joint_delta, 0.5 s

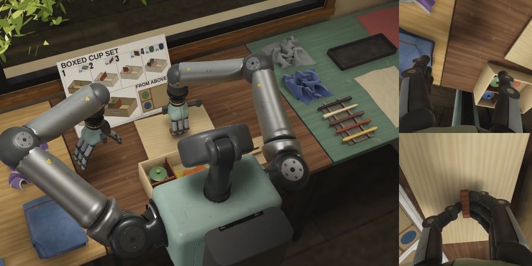R joints 109 16 -127 83 -61 23 -20, 593 -127 41, -3 0 -100, -100 6 3, 10, tips 0 -14 144, 23 14 146, 0 14 146, -23 14 146. L joints 134 37 -123 115 -71 29 -93, 482 199 195, 1 -1 -100, 23 -97 1, 126, tips 0 76 145, 23 -74 147, 0 -74 147, -23 -74 147. Torso joints 612. Base. Camera -525 382 1554, 55 -30 -78, -42 -91 5

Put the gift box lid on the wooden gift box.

R526505510507479520496490t500521490i500489496m500489496r500489496 Lt500500500i500500500m500500500r500501500 B500500500
